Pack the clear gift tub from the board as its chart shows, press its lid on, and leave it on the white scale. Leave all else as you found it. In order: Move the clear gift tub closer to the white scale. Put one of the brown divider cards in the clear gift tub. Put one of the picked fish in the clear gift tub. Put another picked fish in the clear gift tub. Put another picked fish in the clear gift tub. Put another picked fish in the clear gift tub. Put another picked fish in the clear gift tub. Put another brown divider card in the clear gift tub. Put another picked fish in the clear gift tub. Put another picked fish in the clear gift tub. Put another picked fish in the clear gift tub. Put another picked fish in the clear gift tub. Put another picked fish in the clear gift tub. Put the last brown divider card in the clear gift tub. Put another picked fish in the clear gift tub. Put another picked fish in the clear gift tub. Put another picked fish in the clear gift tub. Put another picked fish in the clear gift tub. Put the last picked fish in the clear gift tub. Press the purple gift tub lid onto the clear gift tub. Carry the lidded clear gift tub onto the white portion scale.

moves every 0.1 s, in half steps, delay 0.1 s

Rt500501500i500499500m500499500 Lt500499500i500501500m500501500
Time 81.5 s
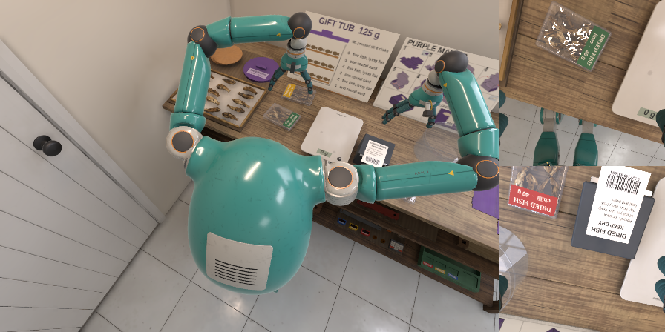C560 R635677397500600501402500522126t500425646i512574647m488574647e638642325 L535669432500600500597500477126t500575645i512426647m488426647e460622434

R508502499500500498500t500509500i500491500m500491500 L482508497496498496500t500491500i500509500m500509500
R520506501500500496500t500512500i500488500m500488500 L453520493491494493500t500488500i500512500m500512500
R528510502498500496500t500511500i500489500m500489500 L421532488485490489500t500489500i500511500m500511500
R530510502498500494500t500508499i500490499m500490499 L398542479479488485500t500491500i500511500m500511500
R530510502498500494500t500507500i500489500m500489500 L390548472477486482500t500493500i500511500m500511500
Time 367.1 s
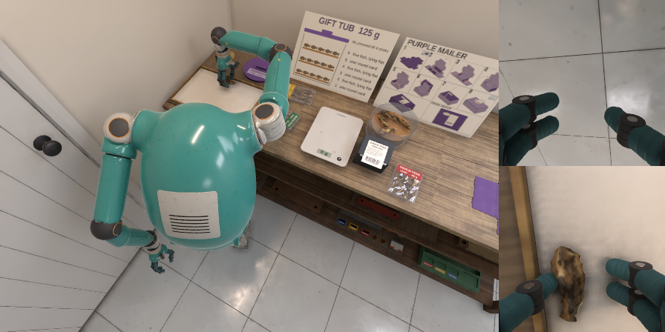C560 R468721504507600496450500413042t500470645i512529646m488529647e526661466 L388835304511595470564516575039t500529646i512472646m488472646e376705313

hold
hold
Rm500501501
Rt500505500i500495500m500497501
hold
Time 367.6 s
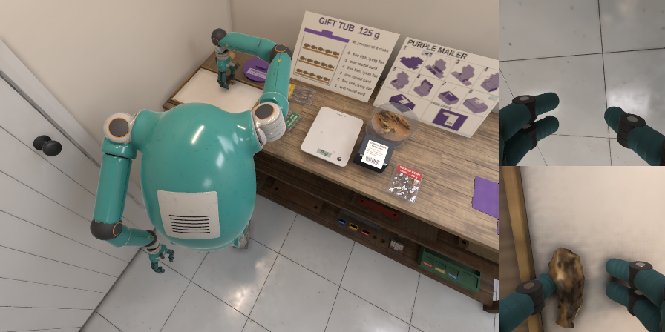C560 R468723504507600496450500413041t500470645i512529646m488529646e527662466 L388835304511595470564516575039t500529646i512472646m488472646e376705313

Rm500496501
Rt500505500i500495500m500496500
Rt500505500i500495500m500495500
hold
Rt500505500i500495500
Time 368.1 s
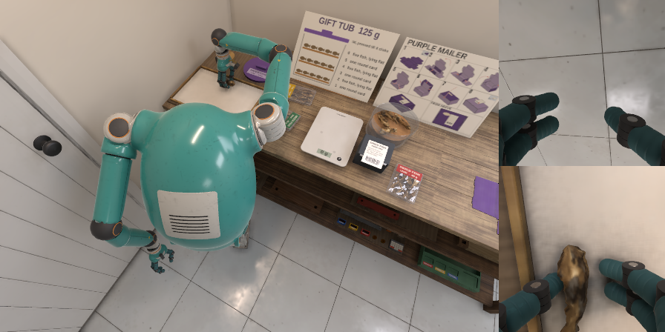C560 R468722504507600495450499413030t500477645i512522646m488527646e527662466 L388835304511595470564516575039t500529646i512472646m488472646e376706313

Rt500504500i500495500
Rt500504500
Rt500504500i500495500m500500501
Rt500504500i500495500
Rt500501500i500499500m500499500
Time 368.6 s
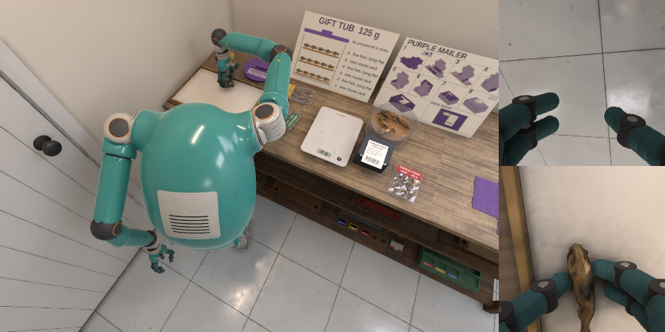C560 R468722504507600495450499413022t500482645i512517647m488527646e527662466 L388835304511595470564516575039t500529646i512472646m488472646e376705313

Rt500504498i500497498m500495499
Rt500507497i500494497m500493498
R502500502m500492498
R502476504i500493498m500492499
R506448500t500506498i500492498m500496500
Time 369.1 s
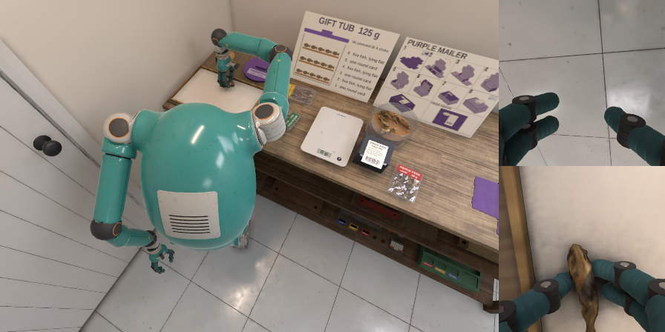C560 R468723504507600495450500413017t500485645i512516646m488523645e527662466 L388835304511595470564516575039t500529646i512472646m488472646e376706313

R527436486500496500500i500491497
R554442472496492500500i500492497m500499500
R585460460494490498500t500504499i500493498
R605478448492488499500
R612488444492486499500t500506498
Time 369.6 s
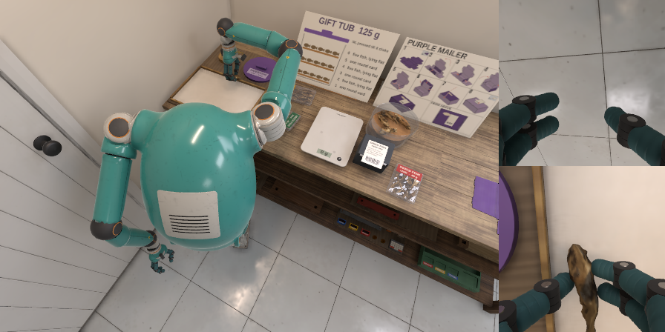C560 R480709499508600494454499411016t500485645i512516646m488521645e538655462 L388835304511595470564516575039t500529646i512472646m488472646e376705313

R612488444492486499500i500492497m500498499
R612488444490486499500t500507497
R612486444490486499500t500508497i500491497m500497499e583482430
R612488444490486499500e577478424
R612486444492486499500t500507498
